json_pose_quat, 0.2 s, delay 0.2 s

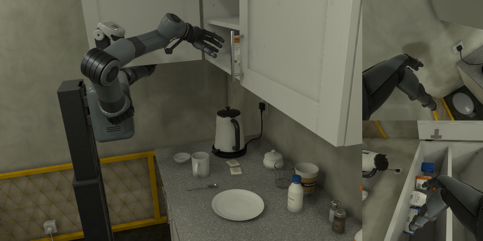R 485 -152 567, 76 -29 -58, 40 91 8, 96, tips 17 -13 122, 29 106 123, 6 107 125, -18 107 121. L 598 418 471, 0 0 -100, -100 0 0, 96, tips 17 13 122, 29 -106 124, 6 -107 125, -18 -107 121. Camera 112 -1412 783, 16 92 -36, 98 -19 -7
{"right": {"position": [0.485, -0.152, 0.567], "rotation": [0.453, 0.202, 0.866, -0.059], "gripper": 0.096, "thumb": [0.017, -0.013, 0.122], "index": [0.029, 0.106, 0.123], "middle": [0.006, 0.107, 0.125], "ring": [-0.018, 0.107, 0.121]}, "left": {"position": [0.598, 0.418, 0.471], "rotation": [0.000, -0.707, 0.707, 0.000], "gripper": 0.096, "thumb": [0.017, 0.013, 0.122], "index": [0.029, -0.106, 0.124], "middle": [0.006, -0.107, 0.125], "ring": [-0.018, -0.107, 0.121]}}

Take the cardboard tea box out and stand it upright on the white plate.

{"right": {"position": [0.516, -0.137, 0.558], "rotation": [0.512, 0.079, 0.855, -0.026], "index": [0.029, 0.106, 0.124]}, "left": {"position": [0.598, 0.419, 0.471]}}
